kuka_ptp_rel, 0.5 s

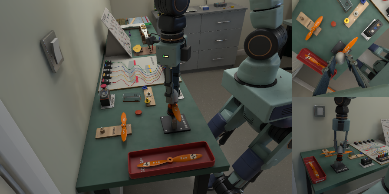R joints 59 13 73 123 -15 55 63, 387 47 140, -1 0 -100, -66 -75 1, 36. Torso joints 332. Camera 567 540 494, -15 -81 -57, -97 23 -8

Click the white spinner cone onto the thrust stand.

PTP_REL {A1 -1.26, A2 0.87, A3 -0.98, A4 0.30, A5 -1.05, A6 -0.62, A7 0.99}
GRIP(27.5)
